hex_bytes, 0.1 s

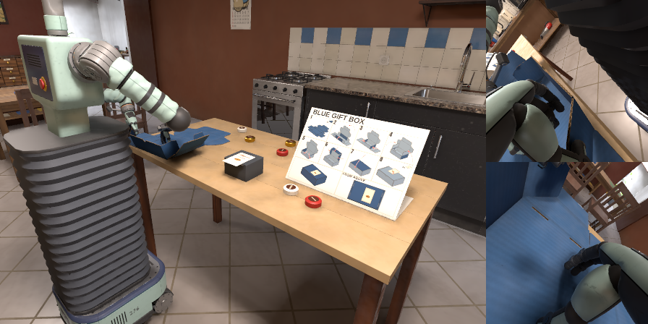R -381 530 1403, -1 100 2, -59 -3 81, 69, tips 12 -1 104, 18 80 105, 3 81 105. L -545 484 1407, 0 100 0, -67 0 74, 29, tips 14 -11 90, 13 -68 91, 5 -37 62. Base. Camera 545, 0 41 91, 100 -1 0

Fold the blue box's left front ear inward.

8008008008008008005468008008008008008008008008007A276C7E98018037C8A78800800800800800800800800800800800800
